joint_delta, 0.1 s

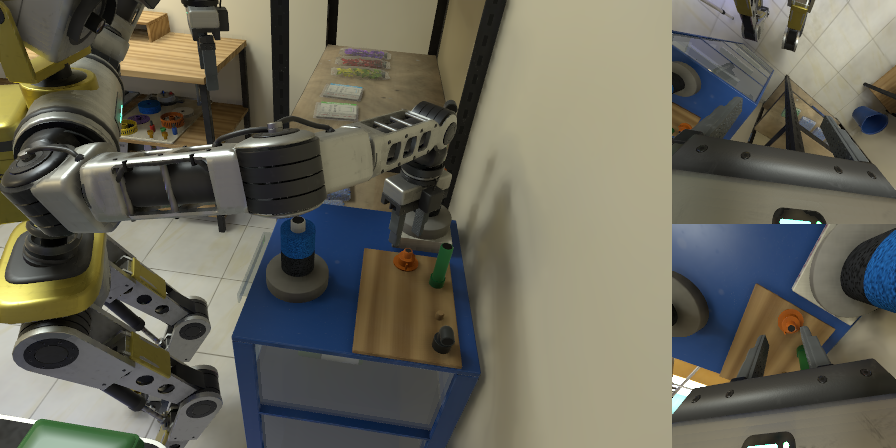R joints 109 33 -116 67 -69 83 -75, 555 -241 84, -1 1 -100, 97 26 -1, 45. L joints 143 38 -98 118 -41 94 -102, 271 110 269, 0 0 -100, 0 100 0, 110. Torso joints 373. Base. Camera 208 -746 558, 30 73 -61, 94 -34 6

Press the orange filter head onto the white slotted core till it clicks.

R472486499469491481485500 L500500500500501500500500
